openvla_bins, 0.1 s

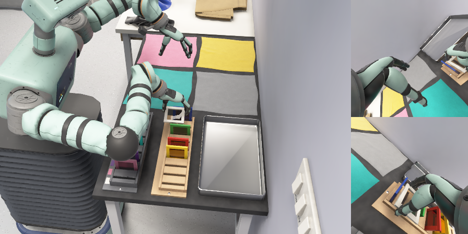R -2 -25 1301, 1 63 78, 99 7 -7, 64, tips 12 2 106, 17 78 106, 4 79 105. L -2 -221 1291, 0 72 70, -99 -8 8, 81, tips 13 10 103, 18 -89 104, 3 -90 105. Base. Camera 973, 0 -72 -70

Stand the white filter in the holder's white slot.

128 124 123 128 128 128 157 128 128 128 128 128 128 128 128 128 128 128 128 128 128 128 255 128 128 128 128 128 128 128 128 128 128 128 128
